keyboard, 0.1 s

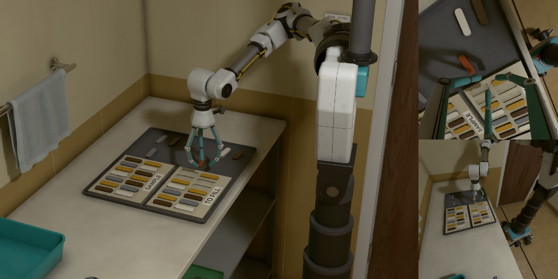R -30 1135 1897, -1 100 0, 14 0 -99, 39, tips 0 -26 200, 22 13 199, -22 13 199. Base. Camera 1188, 0 48 88, 100 1 0

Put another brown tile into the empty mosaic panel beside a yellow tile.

> d17 w16 q7 x1
